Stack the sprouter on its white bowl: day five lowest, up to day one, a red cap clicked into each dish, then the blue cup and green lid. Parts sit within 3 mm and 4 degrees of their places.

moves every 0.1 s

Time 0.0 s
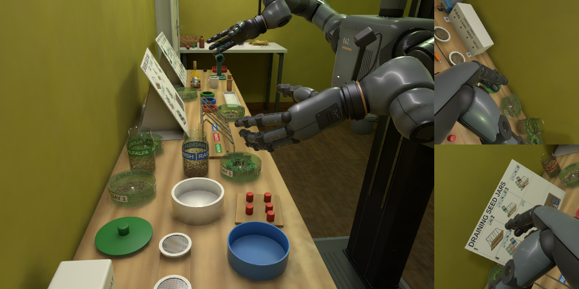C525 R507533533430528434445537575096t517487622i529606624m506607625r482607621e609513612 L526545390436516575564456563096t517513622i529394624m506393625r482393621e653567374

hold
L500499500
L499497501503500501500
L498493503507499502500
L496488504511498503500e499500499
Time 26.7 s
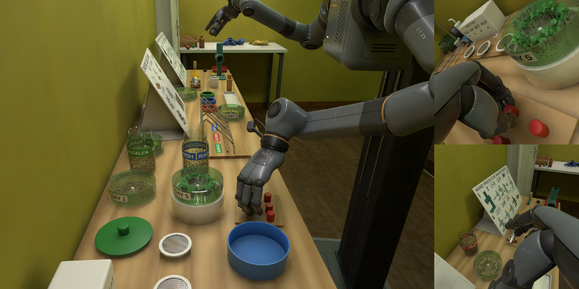C525 R497535613443582492486500599096t517487622i529606623m506607625r482607621e607539608 L526610404501600493561505579009t516465623i525439625m506440624r487444621e600529367

Lt503488496i499510497
L500498500t503491497i499508497m500502499
L499489500t503492497e496491497
L498479500t502493498i499507498
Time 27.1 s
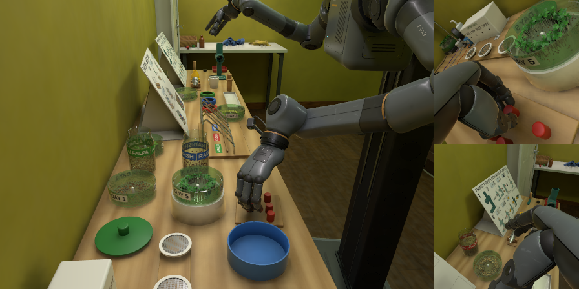C525 R497535612443582492486500599096t517487622i529606623m506607625r482607621e607539608 L525606404500600493561505579010t517466623i525439624m506440624r487444621e600528367

L492469502500502500500m500501500
L485462504500503499500t502490498
L478458505500504499500t502490497
L473459506499505500500t502489497i499509497m500503499r500501500e483487497
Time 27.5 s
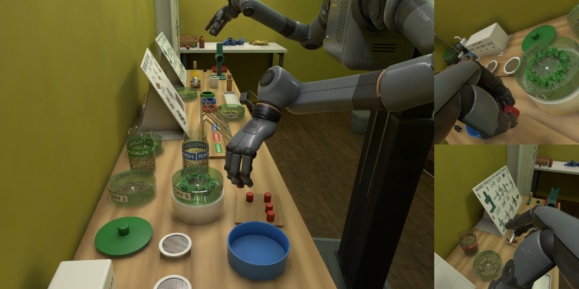C525 R498535613443582492486500599096t517487622i529606623m506607625r482607621e607538608 L518590405501600493565505576010t517466623i525439625m506440624r487444621e596521365

L466468507500505500500t502490497r500502500e478497501
L459478508500505500500t502492498i499508498e474510506
L457492509500505500500m500502499e472519510
L460503509500505500500t502493498e474520511
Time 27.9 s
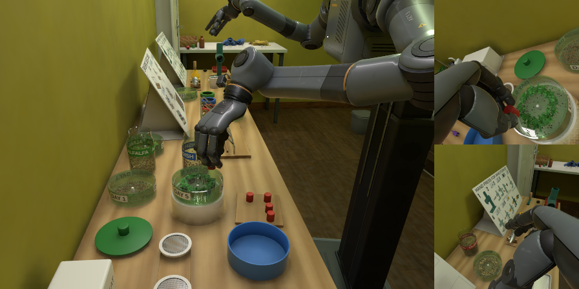C525 R498535613443582492486500599096t517487622i529606623m506607625r482607621e607538608 L501583409500600493571505571010t517466623i525439625m506441624r487446621e585523367

L473512506500504500500i499507498
L487517503500503501500i499506498m500501500
L496512501500502501500t501493498
R501499499 L500504499i500505498
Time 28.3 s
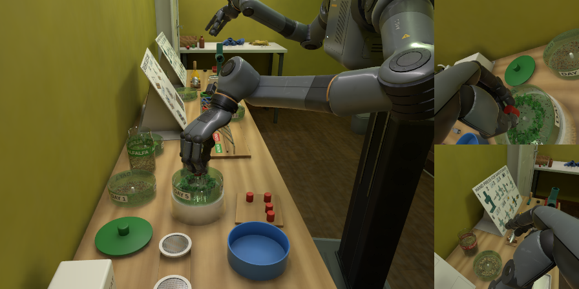C525 R498535613443582492486500599096t517487622i529606623m506607625r482607621e607539608 L495588410500600492573505568010t517467623i525439625m506441624r487446621e580529370

L500500500t501494498
hold
L500502501i499506498
L500508500t501492498i499507498
